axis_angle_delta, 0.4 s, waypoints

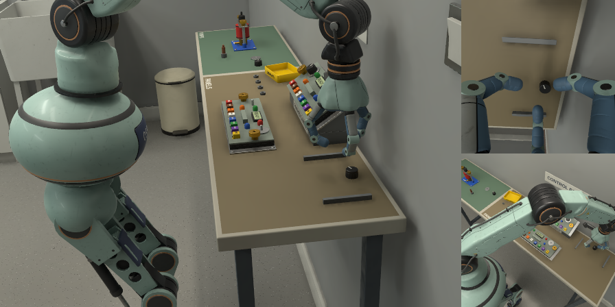R 498 -370 55, -1 1 -100, 89 -46 -1, 50, tips 0 -33 134, 29 16 133, -29 16 134. Base. Camera 231 -1361 542, 4 90 -43, 99 -8 -7

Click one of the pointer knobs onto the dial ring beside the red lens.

position: 1.5 -2.2 -2.0; rotation: -0.05 -0.06 1.00 10.7; gripper: 5.0; thumb: 0.0 0.0 0.0; index: 0.0 0.0 0.0; middle: -0.1 0.0 0.0
base: 0.0 0.0 0.0
